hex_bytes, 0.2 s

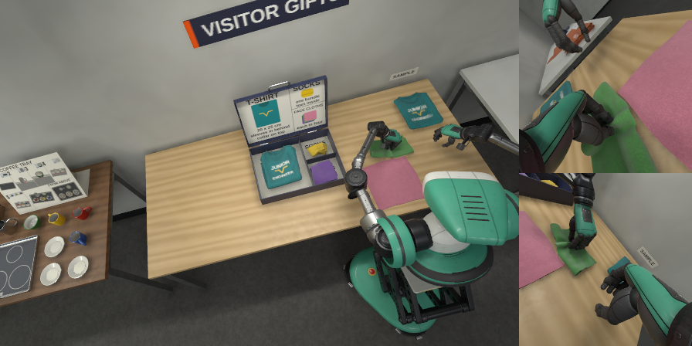R 688 1355 819, -5 100 6, -59 -8 81, 29, tips 15 25 124, 21 68 125, 4 69 125, -12 69 121, -28 70 109. L 481 1444 864, 1 100 1, -100 1 -3, 3, tips 15 -34 125, 23 -51 126, 4 -52 126, -12 -48 122, -28 -49 109. Base. Camera 2270, -14 87 47, 99 16 0

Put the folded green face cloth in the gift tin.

800800800800800800B338008008008008008008008008008008008008008008007FE80077C800800800FF5800800800800800800800800800800800800800800800800800800
